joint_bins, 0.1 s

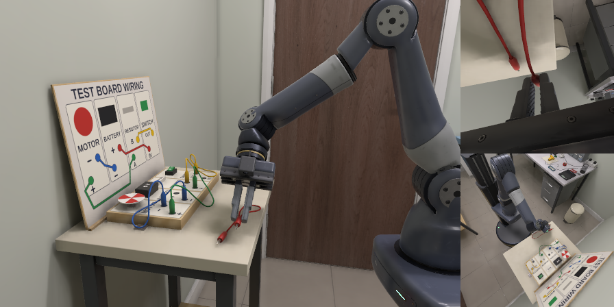R joints 14 30 95 53 64 58, 511 52 51, 21 68 -70, -97 22 -8, 10. Torso joints 361. Base. Camera 552 686 349, -3 -97 -26, -100 3 1

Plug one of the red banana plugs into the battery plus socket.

128 121 127 125 125 114 1 128 128 128 128
